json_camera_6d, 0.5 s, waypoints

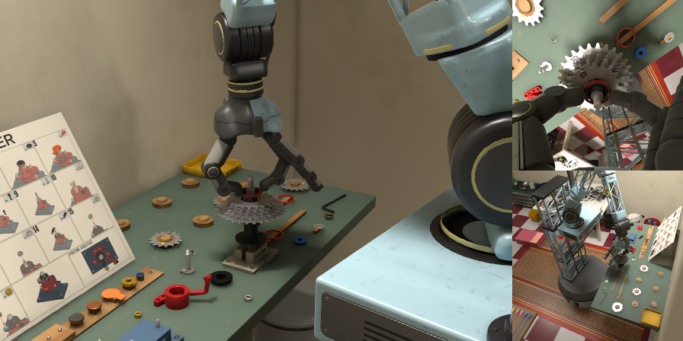R -9 36 1229, 5 93 37, 95 -16 28, 32, tips 0 -29 158, 30 118 163, 0 26 160, -30 112 167. Camera 618, 0 -93 -36
{"arm": {"position": [-0.009, 0.036, 1.229], "rotation": [-0.318, -0.334, 0.887, 0.947, -0.159, 0.279], "gripper": 0.032, "thumb": [0.000, -0.029, 0.158], "index": [0.030, 0.118, 0.163], "middle": [0.000, 0.026, 0.160], "ring": [-0.030, 0.112, 0.167]}}

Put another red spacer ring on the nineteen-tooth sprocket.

{"arm": {"position": [-0.009, 0.042, 1.230], "rotation": [-0.317, -0.335, 0.887, 0.947, -0.159, 0.278], "gripper": 0.017, "thumb": [0.000, -0.025, 0.157], "index": [0.030, 0.115, 0.165], "middle": [0.000, 0.018, 0.158], "ring": [-0.030, 0.110, 0.168]}}
